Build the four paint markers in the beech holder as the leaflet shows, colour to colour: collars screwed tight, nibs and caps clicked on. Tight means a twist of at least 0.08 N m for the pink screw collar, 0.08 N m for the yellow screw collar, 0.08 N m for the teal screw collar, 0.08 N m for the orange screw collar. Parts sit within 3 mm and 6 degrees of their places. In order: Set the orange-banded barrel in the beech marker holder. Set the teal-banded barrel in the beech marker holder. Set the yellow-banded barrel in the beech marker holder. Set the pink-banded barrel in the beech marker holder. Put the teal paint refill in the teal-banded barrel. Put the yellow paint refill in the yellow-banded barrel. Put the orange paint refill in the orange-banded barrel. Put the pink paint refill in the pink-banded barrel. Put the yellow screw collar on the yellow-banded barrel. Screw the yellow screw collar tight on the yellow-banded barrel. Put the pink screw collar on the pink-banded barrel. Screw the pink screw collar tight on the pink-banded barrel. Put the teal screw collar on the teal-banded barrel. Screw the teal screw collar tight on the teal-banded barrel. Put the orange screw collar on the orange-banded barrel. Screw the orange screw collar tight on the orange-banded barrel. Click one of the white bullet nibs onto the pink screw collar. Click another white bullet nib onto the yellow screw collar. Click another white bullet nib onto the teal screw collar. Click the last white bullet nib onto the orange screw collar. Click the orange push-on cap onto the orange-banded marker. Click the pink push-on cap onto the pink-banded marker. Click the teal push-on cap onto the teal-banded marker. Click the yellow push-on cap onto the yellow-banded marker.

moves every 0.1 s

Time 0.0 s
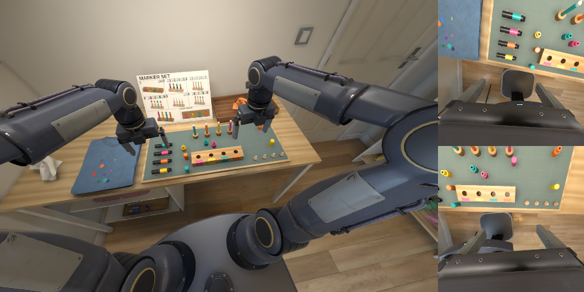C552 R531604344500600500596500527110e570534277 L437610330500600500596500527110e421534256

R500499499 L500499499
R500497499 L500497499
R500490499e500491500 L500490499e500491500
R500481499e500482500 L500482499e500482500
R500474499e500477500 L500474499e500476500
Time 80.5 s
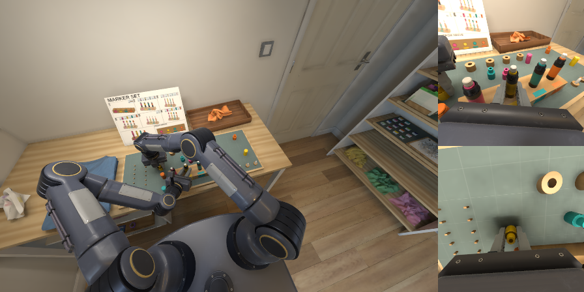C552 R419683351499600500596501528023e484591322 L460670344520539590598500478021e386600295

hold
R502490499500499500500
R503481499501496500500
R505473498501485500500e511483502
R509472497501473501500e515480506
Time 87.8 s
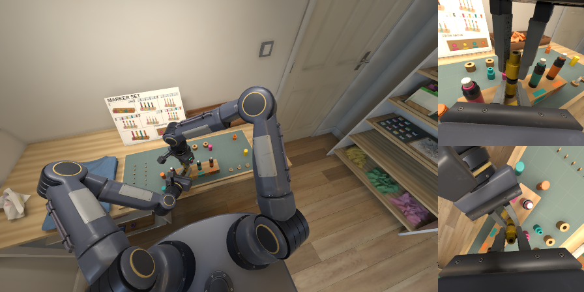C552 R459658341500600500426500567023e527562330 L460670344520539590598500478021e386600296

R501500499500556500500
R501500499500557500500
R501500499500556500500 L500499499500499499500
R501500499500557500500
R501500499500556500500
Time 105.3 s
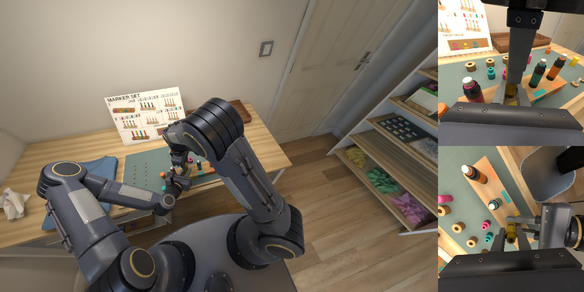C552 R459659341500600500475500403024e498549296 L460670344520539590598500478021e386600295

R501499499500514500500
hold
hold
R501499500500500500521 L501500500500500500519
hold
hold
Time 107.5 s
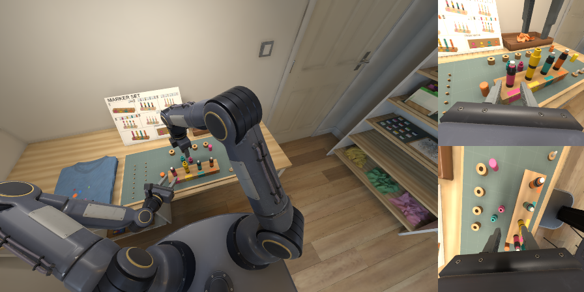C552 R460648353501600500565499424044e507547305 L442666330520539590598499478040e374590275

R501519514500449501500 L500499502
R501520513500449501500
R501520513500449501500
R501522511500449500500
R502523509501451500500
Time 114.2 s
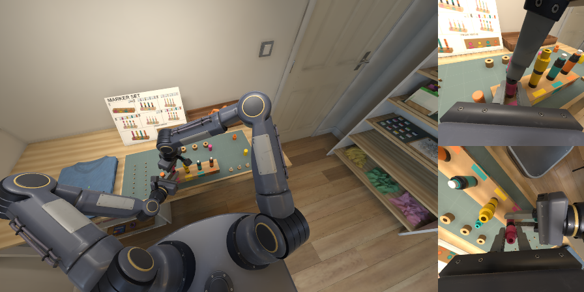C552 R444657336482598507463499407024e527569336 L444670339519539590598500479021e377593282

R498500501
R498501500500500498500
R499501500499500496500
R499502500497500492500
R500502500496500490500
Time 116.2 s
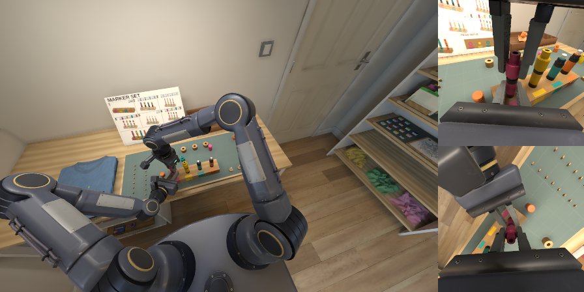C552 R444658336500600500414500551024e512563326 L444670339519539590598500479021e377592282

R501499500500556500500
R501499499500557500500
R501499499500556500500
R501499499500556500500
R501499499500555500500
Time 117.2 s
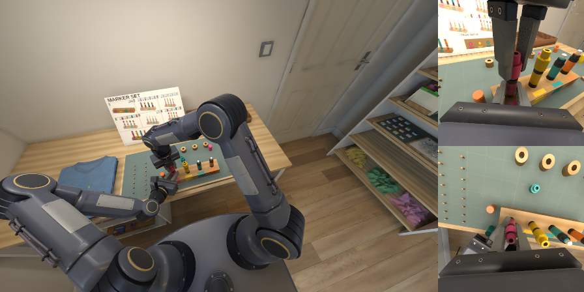C552 R444659336500600500590500544024e503555311 L444670339519539590598500479021e377593282

R501499499500556501500
R501499499500556501500
R501499499500557500500
R501499499500556500500 L502500500
R501499499500556500500
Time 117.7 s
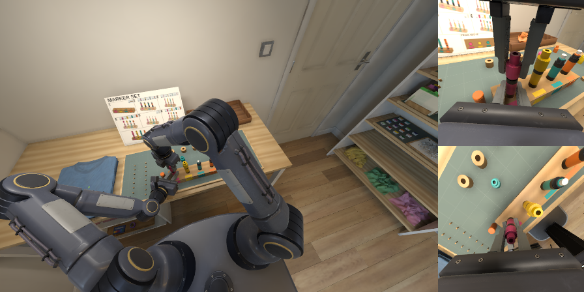C552 R444659337500600500585500448024e497553303 L444670339519539590598500479021e377593282

R500499499500556500500
R500499499500557500500
R500499499500557500500
R500499499501555501500
R500499499501556500500
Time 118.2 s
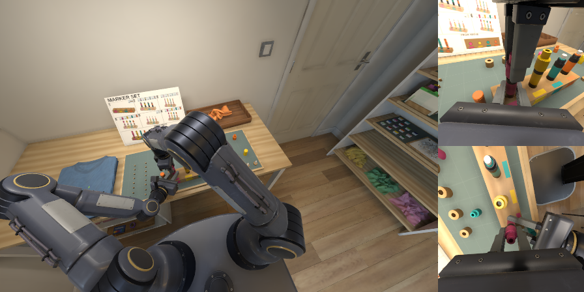C552 R444659337500600500500500400024e490554293 L444670339519539590598500479021e377593282

R500499499500556500500
R500499499500553501510
R500499499500533501500
R500499499500514500500
R500499500500502500500
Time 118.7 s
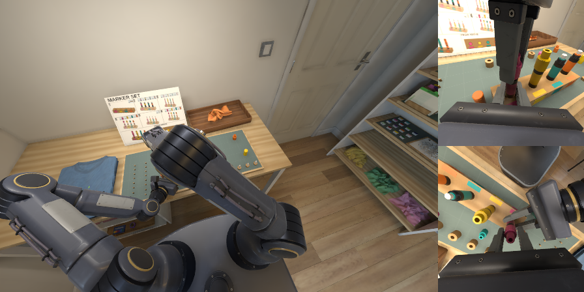C552 R443659337500600500442500418029e485555287 L444670339519539590598500479021e377593282

hold
hold
R502499499
hold
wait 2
R502500499500478500500
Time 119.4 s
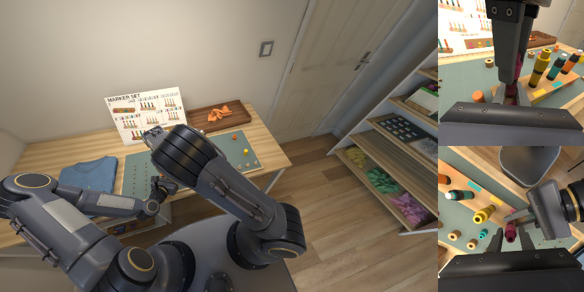C552 R444659337500600500443500418034e485555287 L444670339519539590598500479021e377593282

R502500499500455500500
R501499500500445500500
R501499500500444500500
R501499500500445500500
R502499499500444501500
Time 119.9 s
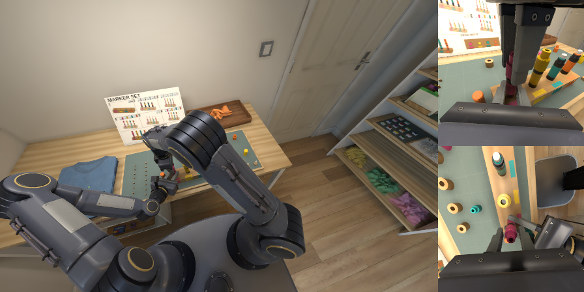C552 R444659337501600500530500405034e491553295 L444670339519539590598500479021e377593282

R501499499500444501500
R501499499500445500500
R501499500500445500500
R501499500500444500500
R501500499500445500500
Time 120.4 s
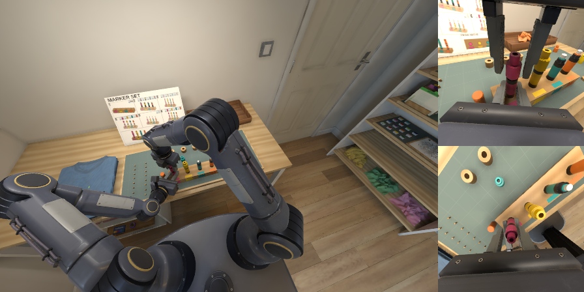C552 R444659337500600500594500465034e498553304 L444670339519539590598500479021e377593282

R501499499500444500500
R502499499500445500500
R502499500500443500500
R501500499500444500500
R501500500500444500500
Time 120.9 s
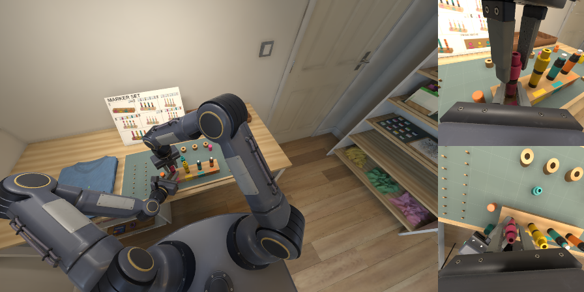C552 R444659336500600500573500568034e503555312 L444670339519539590598500479021e377593282

R501500499500445500500
R501499500500444500500
R501499499500443500500
R502499499500445500500
R502500499500444500500
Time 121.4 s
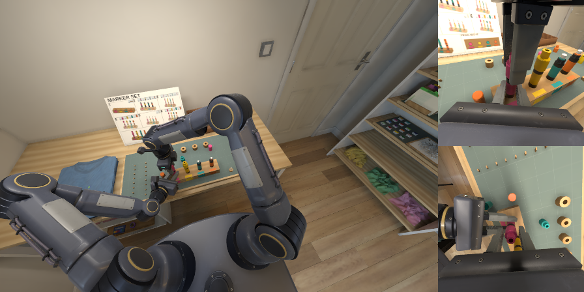C552 R444659336500600500482500598034e508559320 L444670339519539590598500479021e377593282

R501500499500443500500
R501500499500444500500
R501499499500444501500
R501499500500445501500
R501499500500444500500
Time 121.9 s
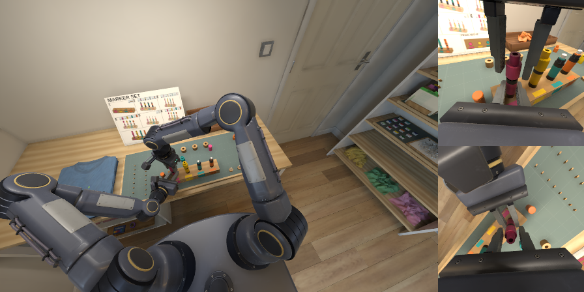C552 R443659336500600500407500537034e513564327 L444670339519539590598500479021e377593282

R501500499500444500500
R501500499500445500500
R502499499500444500500
R501499499500445500500
R501500500500446501500
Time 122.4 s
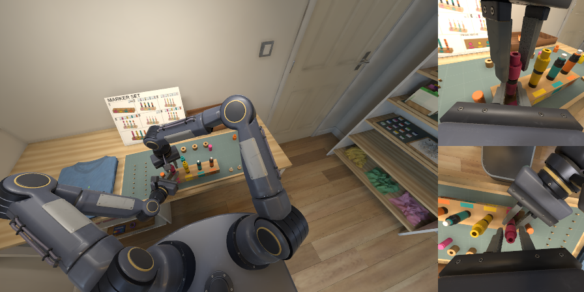C552 R444659336501600500419500441034e516570332 L444670339519539590598500479021e377593282

R501500500500452501486
R502499499500467500500
R501499499500484500500e502506504
hold
hold
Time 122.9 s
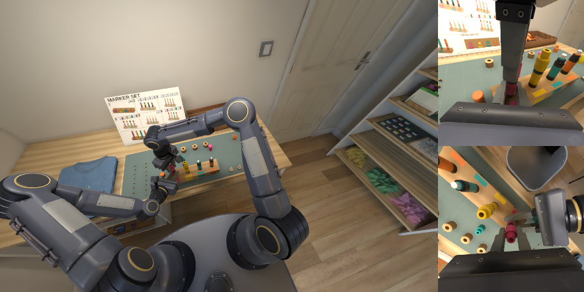C552 R444659337500600500458500409024e517573335 L444670339519539590598500479021e377593282

hold
R501500499500500500496
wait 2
R501500499500523500500
R501500499500545500500
R501500499500556500500
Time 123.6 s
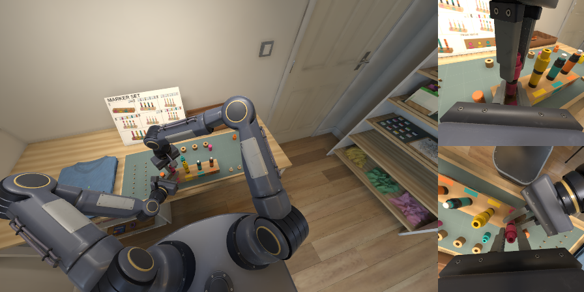C552 R443659337500600500432500427023e516571333 L444670339519539590598500479021e377593282

R501500499500555500500
R501500499500556500500
R501500499500557500500e494491491
R501500499500556500500
R501500499500556500500
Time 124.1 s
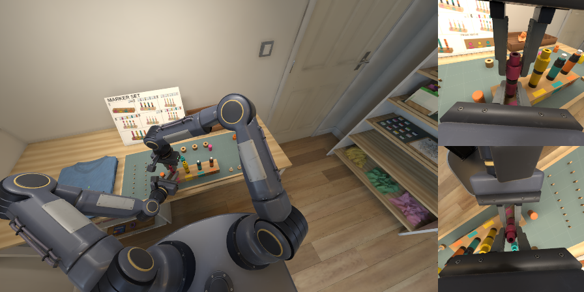C552 R444659337500600500402500518023e514565328 L444670339519539590598500479021e377593282

R501500499500556500500
R500500499500556500500
R500499499500556500500
R500499499500557500500
R500499499500556500500
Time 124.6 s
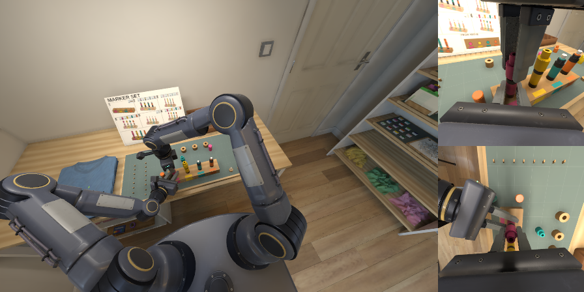C552 R444659337500600500473500596023e509560321 L444670339519539590598500479021e377593282

R500499499500557500500
R500499499500556501500
R500499499500556501500
R500499500500556501500
R500499500500557500500
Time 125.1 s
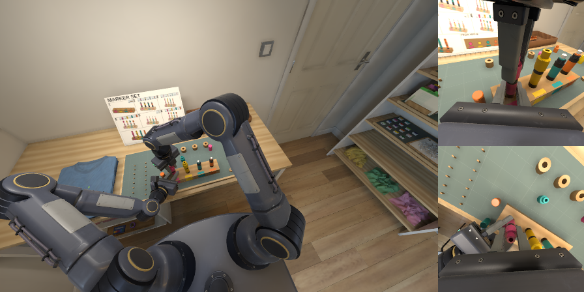C552 R444659336500600500567500574023e504555313 L444670339519539590598500479021e377593282

R500499500500557500500
R500499500500556501500
R501499500500555501500
R501499499500556500500
R500499499500557500500e489498486
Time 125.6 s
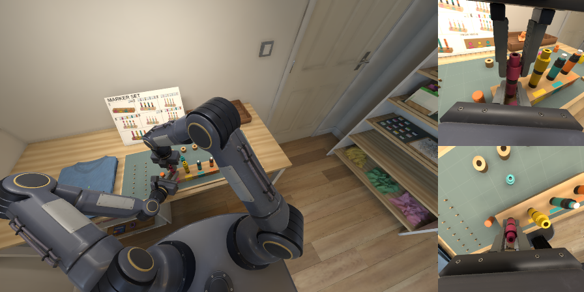C552 R444659336500600500598500483023e498553305 L444670339519539590598500479021e377592282

R500499499500555500500
R501499500500556500500
R501499499500556501500
R501499499500556500500
R501499499500556500500
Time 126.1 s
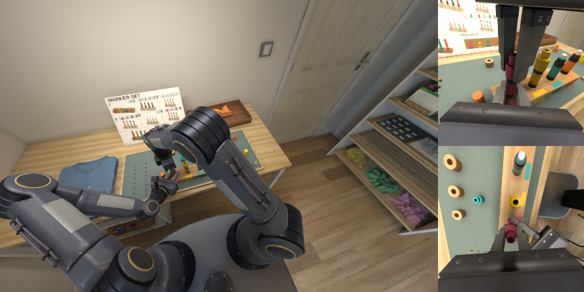C552 R444659337500600500538499407023e492553297 L444670339519539590598500479021e377593282

R501499499500557500500
R501499499500556500500
R501499499500555500500
R501499499500552500510
R501499499500533500500e490506487
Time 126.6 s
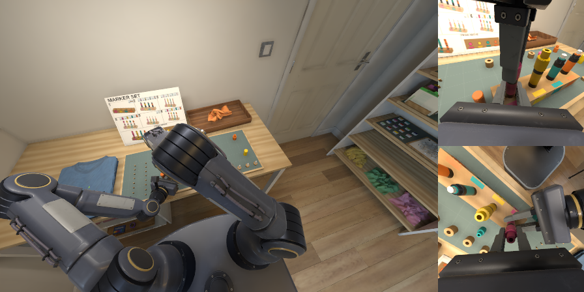C552 R444659337500600500445500416025e485555287 L444670339519539590598500479021e377593282

R501499499500513500500
hold
hold
hold
hold
R501499499500478500500
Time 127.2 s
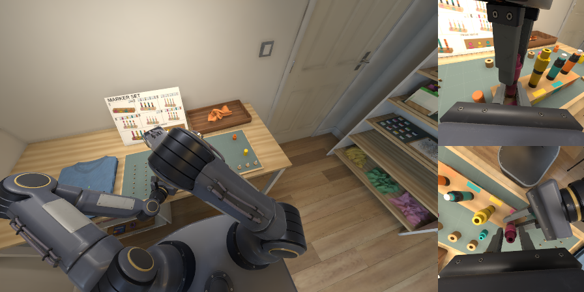C552 R444659337500600500441500419033e484556286 L444670339519539590598500479021e377593282

R501499499500456500500
R501499500500446500500
R501500500500444500500
R501499500500444501500
R502499500500444501500
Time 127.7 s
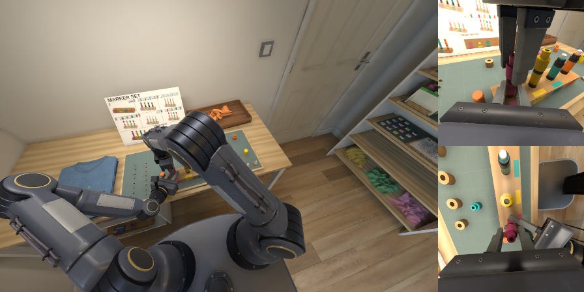C552 R444659337500600500536500407033e490554294 L444670339519539590598500479021e377593282

R502499499500444500500
R501500499501444500500
R501499499500444500500
R501499499500445500500
R501499500500445500500
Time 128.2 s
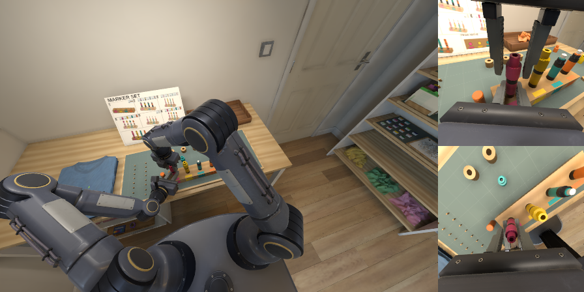C552 R444659337500600500596500471033e496553302 L444670339519539590598500479021e377593282

R501500499500445500500
R501499500500445500500
R501499499500445500500
R502499499500445500500
R502500499500445500500
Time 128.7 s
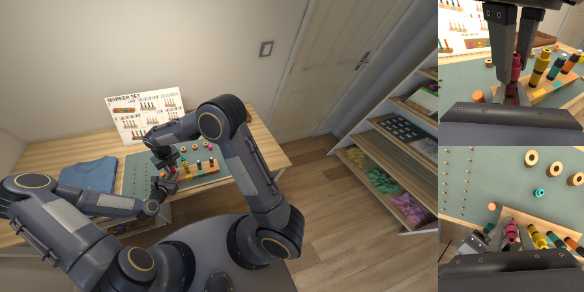C552 R444659336500600500569500572033e502555311 L444670339519539590598500479021e377593282

R501500500500445500500
R501499500500444500500
R501499499500444500500
R501499499500445500500
R501500499500446500500
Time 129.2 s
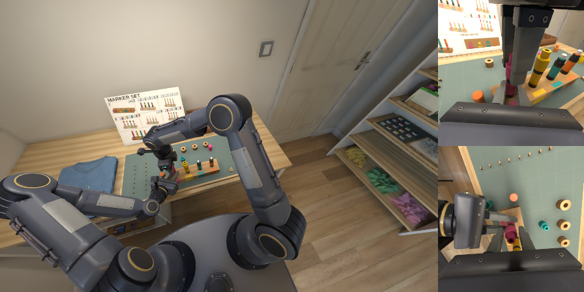C552 R443659336500600500476500597033e508558319 L444670339519539590598500479021e377593282

R501500499500445500500
R501500499500445500500
R502499500500444500500
R502499500500445500500
R502499499500445500500
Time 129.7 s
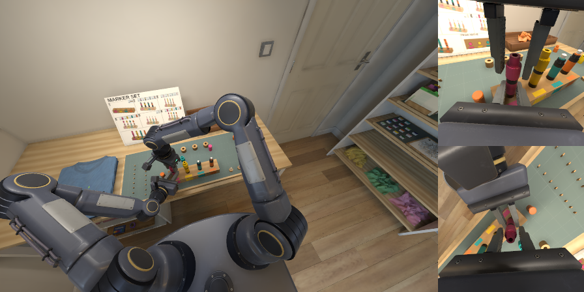C552 R444659337500600500409500542033e512563326 L444670339519539590598500479021e377593282

R501500499500444501500
R501500499500445501500
R501500500500444500500
R501499499500444500500
R501499499500446500500
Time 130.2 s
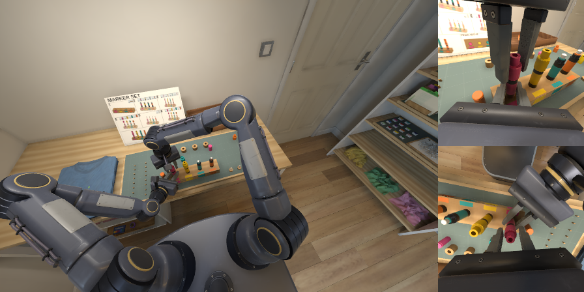C552 R444659336500600500422500438033e515569332 L444670339519539590598500479021e377593282

R501499499500451500486e506513511
R501500499500468500500
R501500500500485500500
hold
R501499499500499501500
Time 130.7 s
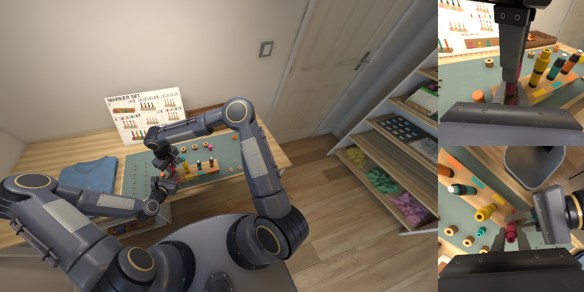C552 R443659337501600500452500412023e517573335 L444670339519539590598500479021e377593282

hold
hold
hold
hold
R501499499500523500500
R501499499500545500500
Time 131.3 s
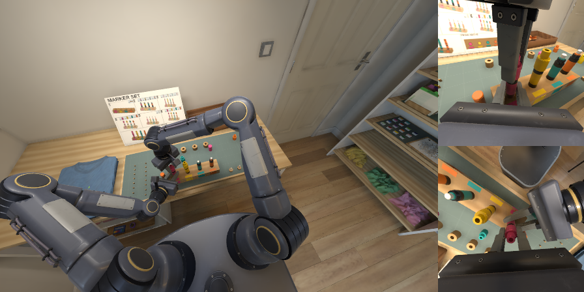C552 R444659336500600500443500418023e516572334 L444670339519539590598500479021e377593282

R501499499500556500500
R501499499500555500500
R501499499500556500500
R501499499500556500500
R501499499500556500500
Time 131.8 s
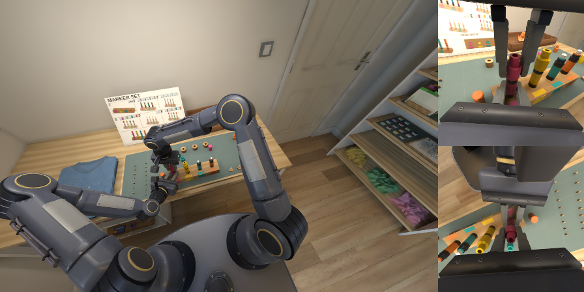C552 R444659337500600500401500515023e513566328 L444670339519539590598500479021e377593282

R500499499500556500500
R500499499500555500500
R500499499500556500500
R500499499500556501500
R500499499500556501500e493493489
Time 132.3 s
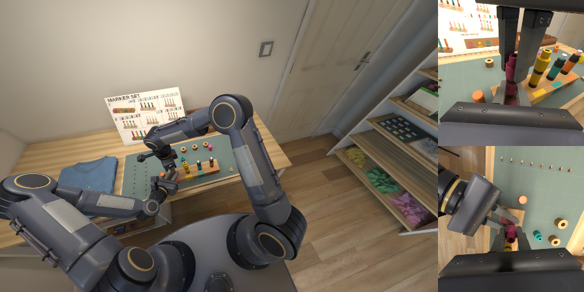C552 R444660336500600500451500587023e509560322 L444670339519539590598500479021e377593282

R500499499500555500500
R500499499500555500500
R500499499500556500500
R500499499500556501500
R500499500500556501500
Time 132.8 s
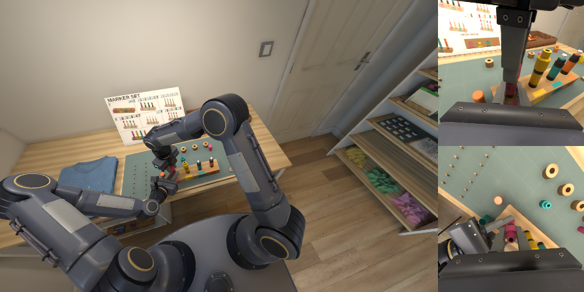C552 R444660336500600500555500583023e504556314 L444670339519539590598500479021e377593282

R500499500500556500500
R500499500500556500500
R500499499500556501500
R501499499501557501500
R501499500500557500500
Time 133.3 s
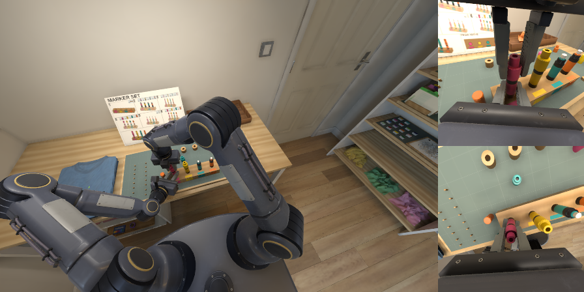C552 R444660336500600500600500497023e498554306 L444670339519539590598500479021e377593282

R500499500500555500500
R501499500500555500500
R501499499501556501500
R501499499501555501500
R501499499500556500500
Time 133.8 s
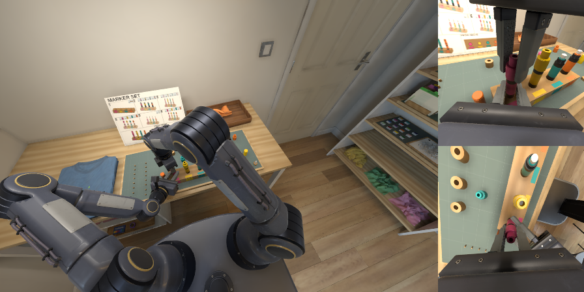C552 R444660336500600500551500414023e492553297 L444670339519539590598500479021e377593282

R500499499500556500500
R501499499500555500500
R501499499500552501500
R501498499500533501500
R500498499500513500500
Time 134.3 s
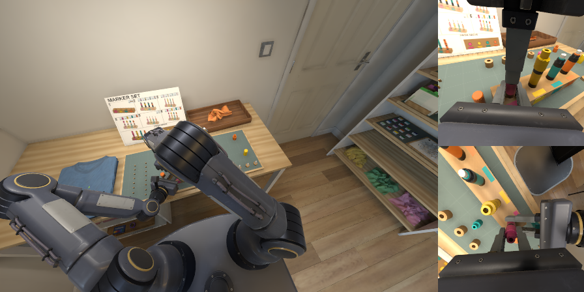C552 R444660336500600500475500403023e486555289 L444670339520539590598500478021e377593282

hold
hold
L501499499500500500500
R501499500
hold
hold
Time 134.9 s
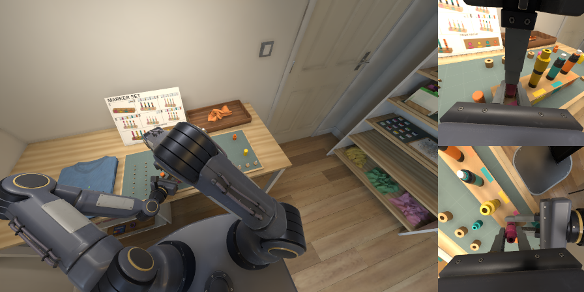C552 R444660336501600500473500404023e486555288 L444670339520539590598500478021e377593282

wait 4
R501499500500500501521 L501499499500500500520
hold
hold
R501499499
hold
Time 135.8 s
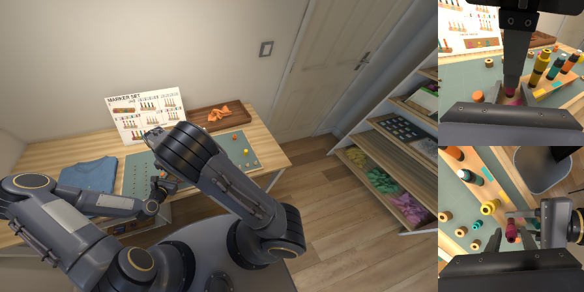C552 R444660337500600500474500404044e486555289 L444670339520539590598500478041e377592282

hold
hold
hold
R502490499 L500497493
R502480499 L499494485
R501469500501498500500 L501490477
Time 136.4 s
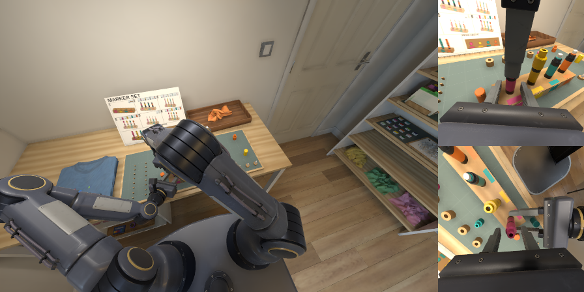C552 R444654336500600500474500403044e488553288 L444668335520539590598500479041e376592280

R502466502500494500500 L507490475
R503472510500480500500 L521491482
R505485519500464499500 L537494492
R505498523500453499500 L550497504e529532551
R504505523500446500500 L555498512e540533555
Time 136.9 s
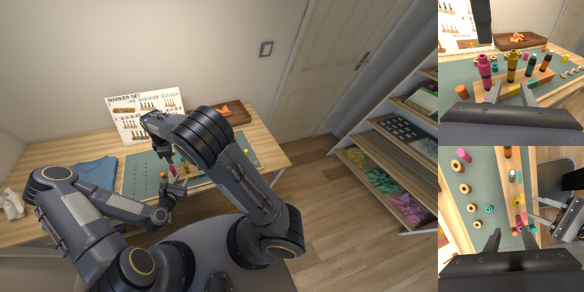C552 R445645343500600500519500402044e494551293 L457665330520539590598500478041e382599291

R504510520500443500500 L550500518e540525546
R504512519500443500500 L539501520e534514532
R504514518500444500500 L523502518e520507516
R504515518500443501500 L512501513
R503517516500444500500 L504501506
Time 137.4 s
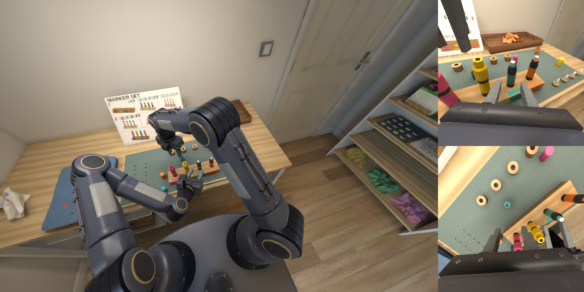C552 R446653354500600500597500476044e498556308 L474666339520539590598500479041e396606306

R503517516500443500500 L502499502
R503518514500443500500
R503518514500444501500
R503521513500450500500
R503525513501457500500
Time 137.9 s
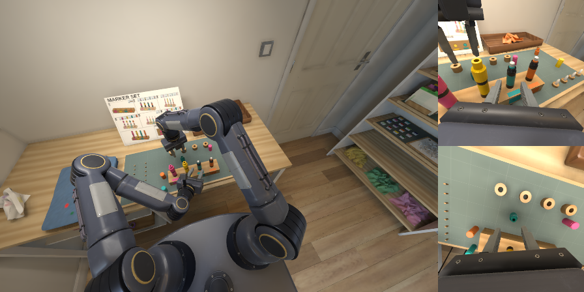C552 R447662362500600500580500560044e502564321 L474666339520539590598500479041e397606306

R502522508501474500500
R502517504500488501500
R501509500
R501503500500500500500
hold
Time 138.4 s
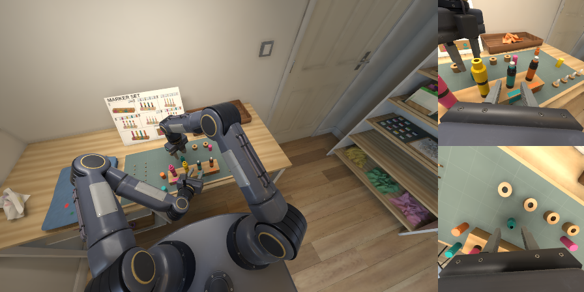C552 R448670364500600500563500577044e502570325 L474666339520539590598500479041e397606306

hold
hold
R502507500 L502502505
R502516500 L503505511
R502525500 L504507516
R501526500 L505507517
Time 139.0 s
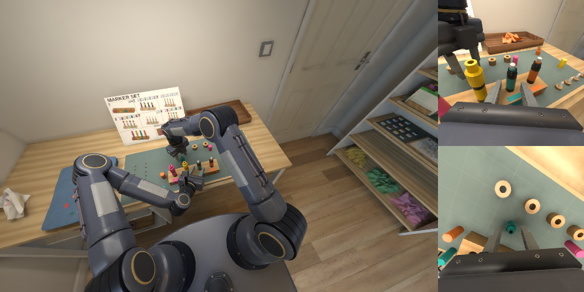C552 R448677364500600500564500577044e501573326 L475668344520539590598500479041e397606306

R501522499 L504505514
R500513499501500500475 L503503509501500500476
R500506499 L502501504
R500502499 L501501502500500500500
L501500500
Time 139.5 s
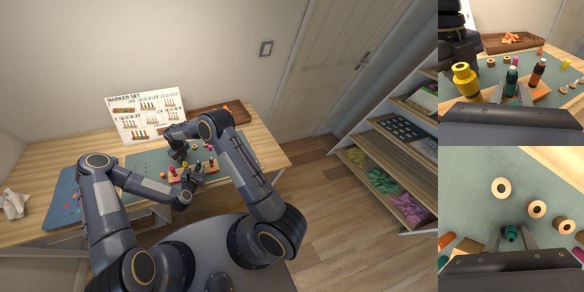C552 R448683364500600500564499577036e499577327 L476670348520539590598500479022e399607307

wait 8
L501499498
hold
hold
R501492499
R502483499500497501500
